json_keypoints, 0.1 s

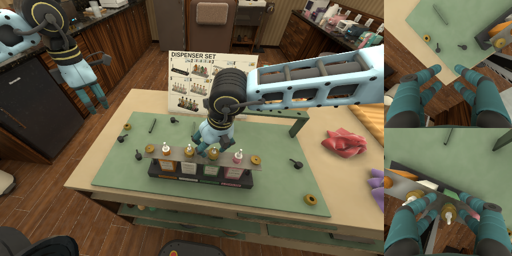R 400 -13 168, 14 6 -99, 42 -91 1, 40, tips 18 -28 131, 19 28 131, -19 29 131, -19 -29 131. L 446 347 259, 0 0 -100, -65 -76 0, 23, tips 19 19 131, 19 -20 131, -19 -20 131, -19 20 131. Base. Camera 132 12 547, 66 9 -74, 13 -99 0
{"right": {"points": [383.6, -19.9, 287.1, 387.3, 14.2, 168.2, 412.6, -40.4, 168.6], "thumb": [18.5, -28.3, 130.8], "index": [18.6, 28.1, 130.9], "middle": [-18.6, 28.9, 130.7], "ring": [-18.6, -29.0, 130.7]}, "left": {"points": [446.1, 346.2, 379.0, 431.9, 330.4, 259.0, 459.5, 363.1, 259.0], "thumb": [18.6, 19.3, 131.3], "index": [18.6, -19.7, 131.0], "middle": [-18.6, -19.6, 131.0], "ring": [-18.6, 19.6, 130.9]}, "base": [0.0, 0.0, 0.000]}

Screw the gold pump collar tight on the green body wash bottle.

{"right": {"points": [384.4, -20.5, 286.8, 367.7, 10.7, 168.2, 419.5, -20.5, 168.1], "thumb": [18.5, -28.5, 130.8], "index": [18.6, 28.1, 130.8], "middle": [-18.6, 29.8, 130.8], "ring": [-18.6, -28.7, 130.7]}, "left": {"points": [446.1, 346.3, 378.7, 431.9, 330.6, 258.7, 459.5, 363.2, 258.7], "thumb": [18.6, 19.2, 131.6], "middle": [-18.6, -20.1, 131.1], "ring": [-18.6, 19.4, 130.8]}}
